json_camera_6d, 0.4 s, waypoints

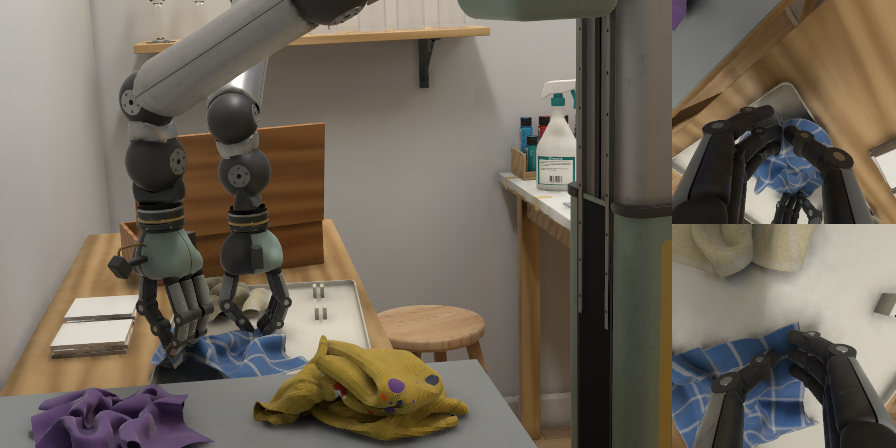R -120 151 1603, 6 97 22, 96 -11 25, 8, tips 0 -13 145, 23 12 147, 0 12 147, -23 12 147. L -214 148 1392, 6 98 21, -81 -8 58, 0, tips 0 8 144, 23 -20 147, 0 -9 146, -23 -10 147. Base. Camera 511, -5 -98 -22
{"right": {"position": [-0.120, 0.151, 1.603], "rotation": [-0.271, -0.199, 0.942, 0.961, -0.113, 0.252], "gripper": 0.008, "thumb": [0.000, -0.013, 0.145], "index": [0.023, 0.012, 0.147], "middle": [0.000, 0.012, 0.147], "ring": [-0.023, 0.012, 0.147]}, "left": {"position": [-0.214, 0.148, 1.392], "rotation": [-0.582, 0.201, -0.788, -0.811, -0.076, 0.580], "gripper": 0.000, "thumb": [0.000, 0.008, 0.144], "index": [0.023, -0.020, 0.147], "middle": [0.000, -0.009, 0.146], "ring": [-0.023, -0.010, 0.147]}, "base": [0.000, 0.000, 0.000]}

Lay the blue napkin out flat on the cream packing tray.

{"right": {"position": [-0.113, 0.154, 1.604], "rotation": [-0.262, -0.195, 0.945, 0.963, -0.117, 0.242], "gripper": 0.009, "thumb": [0.000, -0.014, 0.146], "index": [0.023, 0.012, 0.147], "middle": [0.000, 0.012, 0.147], "ring": [-0.023, 0.012, 0.147]}, "left": {"position": [-0.213, 0.152, 1.396], "rotation": [-0.639, 0.196, -0.744, -0.767, -0.090, 0.635], "gripper": 0.000, "thumb": [0.000, 0.006, 0.143], "index": [0.023, -0.020, 0.147], "middle": [0.000, -0.005, 0.144], "ring": [-0.023, -0.010, 0.147]}, "base": [0.000, 0.000, 0.000]}
